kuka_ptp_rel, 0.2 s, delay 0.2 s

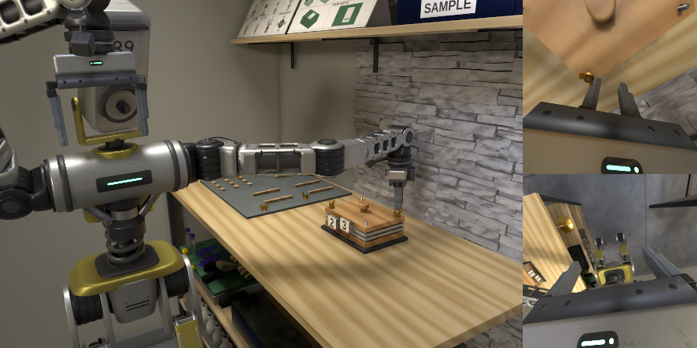R joints 157 13 -115 74 -27 105 -125, 337 -52 452, 0 0 -100, 0 -100 0, 110. L joints 89 54 87 49 -86 -89 118, 171 771 104, 1 6 -100, -64 76 4, 32. Torso joints 407. Base. Camera 1023 -130 571, -85 44 -29, 47 88 -4

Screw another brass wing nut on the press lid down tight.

R: PTP_REL {A1 -0.03, A2 -0.06, A3 0.00, A4 -0.06, A5 0.00, A6 0.01, A7 0.00}
L: PTP_REL {A1 -0.51, A2 -4.76, A3 0.08, A4 7.36, A5 0.03, A6 -0.41, A7 2.34}
